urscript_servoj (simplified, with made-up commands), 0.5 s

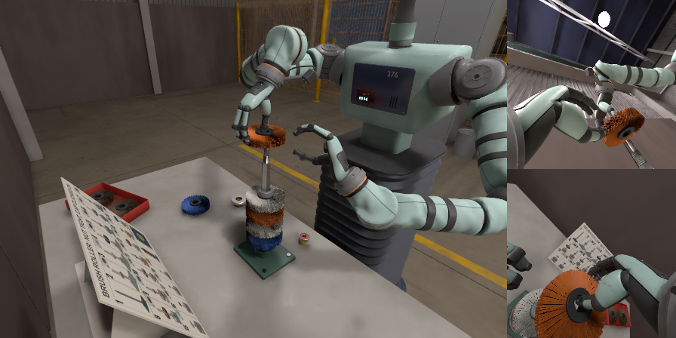R joints 85 29 -50 89 89 -121 106, 565 -15 370, -1 0 -100, 100 0 -1, 31, tips 13 18 105, 20 61 105, 5 61 105. L joints 34 39 -33 94 -1 48 36, 509 70 366, 37 -93 0, 0 0 -100, 32, tips 12 -17 104, 20 -61 105, 6 -61 105. Torso joints 263. Base. Camera 914 438 585, -54 -70 -46, -79 61 0
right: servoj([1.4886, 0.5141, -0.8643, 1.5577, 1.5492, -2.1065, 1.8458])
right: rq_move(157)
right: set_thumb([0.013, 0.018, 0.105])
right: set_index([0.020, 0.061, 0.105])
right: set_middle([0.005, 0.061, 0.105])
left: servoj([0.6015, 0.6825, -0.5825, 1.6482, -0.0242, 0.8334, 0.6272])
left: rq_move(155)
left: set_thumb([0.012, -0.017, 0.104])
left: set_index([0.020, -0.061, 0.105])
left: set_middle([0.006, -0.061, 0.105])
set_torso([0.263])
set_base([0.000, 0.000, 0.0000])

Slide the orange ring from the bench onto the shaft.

right: servoj([1.5067, 0.4831, -0.8690, 1.5250, 1.5306, -2.0979, 1.8443])
right: rq_move(203)
right: set_thumb([0.015, 0.041, 0.097])
right: set_index([0.018, 0.049, 0.103])
right: set_middle([0.005, 0.051, 0.102])
left: servoj([0.6014, 0.6826, -0.5830, 1.6468, -0.0250, 0.8356, 0.6269])
left: rq_move(154)
left: set_middle([0.006, -0.062, 0.105])
set_base([0.000, 0.000, 0.0002])
